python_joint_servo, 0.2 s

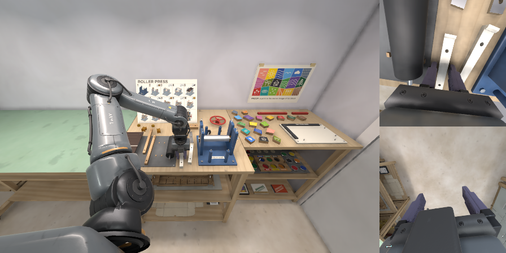R joints -18 139 35 110 -78 45 138, 420 -330 260, 0 0 -100, 0 -100 0, 94. L joints 41 125 -68 121 -59 11 -1, 185 597 10, 0 0 -100, 100 -10 0, 30. Torso joints 558. Base. Head 83 36. Camera 171 87 603, 10 80 -59, 99 -12 0
right.servo_j([-0.316, 2.418, 0.613, 1.918, -1.370, 0.784, 2.406])
right.gripper.move(0.094)
left.servo_j([0.709, 2.181, -1.188, 2.113, -1.022, 0.198, -0.013])
left.gripper.move(0.030)
torso.move(0.558)
base.move(0.000, 0.000, 0.000)
head.move(1.449, 0.636)

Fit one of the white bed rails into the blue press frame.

left.gripper.move(0.000)
head.move(1.448, 0.637)
